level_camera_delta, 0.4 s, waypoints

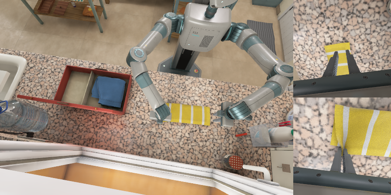R 94 1071 190, 0 100 -1, 99 -1 -12, 7. L 439 954 187, 0 100 7, -14 7 -99, 26. Base. Camera 1987, 1 95 32, 100 -1 0

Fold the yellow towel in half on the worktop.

R498504500500500500498 L500500500500500500500 B500500500
